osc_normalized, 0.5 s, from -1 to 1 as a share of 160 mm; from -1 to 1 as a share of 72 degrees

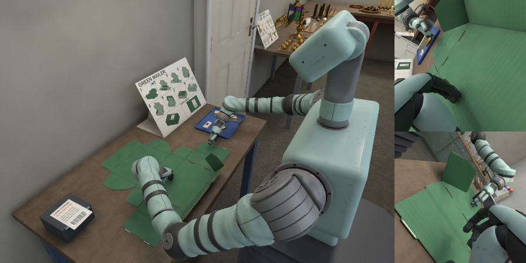R 496 -267 26, 16 26 -95, -7 96 25, 31, tips 13 10 91, 13 69 91, 5 37 62. L 528 59 14, 14 -1 -99, 0 100 -1, 70, tips 12 2 104, 15 -81 105, 3 -80 105. Base. Camera 21 599 804, 44 -68 -58, -84 -55 0

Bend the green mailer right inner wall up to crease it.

[0.008, 0.051, -0.136, 0.001, 0.006, 0.000, 0.24, 0.000, 0.000, 0.000, 0.000, 0.000, 0.000, 0.000, 0.000, 0.000, 0.000, 0.000, 0.000, 0.000, 0.000, 0.000, -0.69, 0.000, 0.000, 0.000, 0.000, 0.000, 0.000, 0.000, 0.000, 0.000, 0.000, 0.000, 0.000]
